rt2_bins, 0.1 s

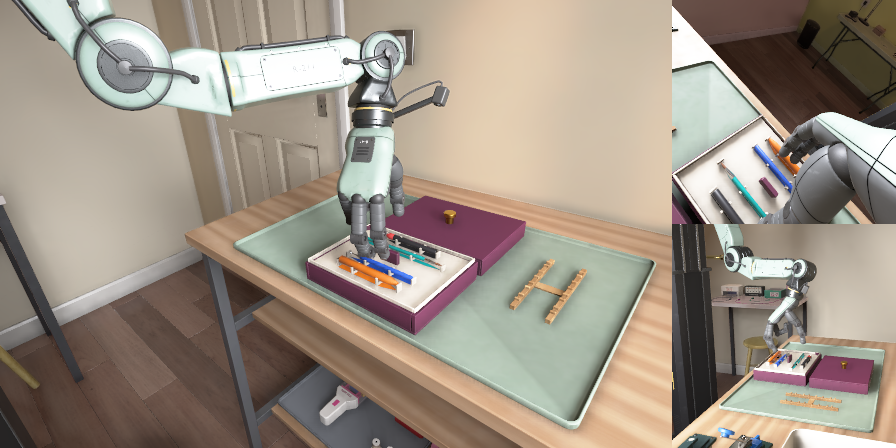R 565 -134 108, 27 8 -96, -81 -52 -28, 84, tips 19 4 149, 30 106 150, 8 108 150, -13 48 79. Camera 206 -623 422, 42 79 -45, 86 -50 -7

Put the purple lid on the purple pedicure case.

0 138 131 128 114 126 146 110 128 131 128 128 125 128 128 125 128 128 128 128
